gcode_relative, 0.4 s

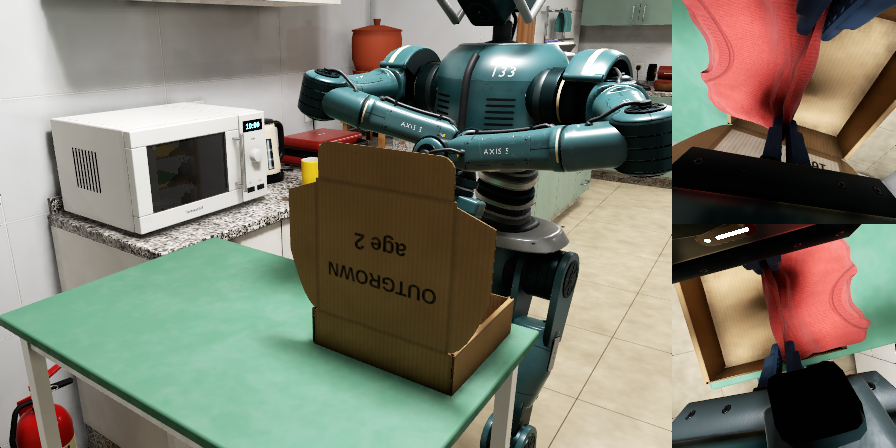R 316 57 134, 30 -12 -95, 14 -98 17, 7. L 426 70 134, 21 -13 -97, -13 98 -16, 7. Base. Camera 1154 627 528, -68 -66 -32, -70 71 0

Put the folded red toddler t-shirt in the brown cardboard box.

T1 G91 G1 X-1.7 Y15.3 Z-21.9 A-1.4 B-0.3 C0.4 S6.2
T2 G91 G1 X-2.0 Y15.7 Z-21.6 A-1.6 B-0.3 C0.0 S6.1
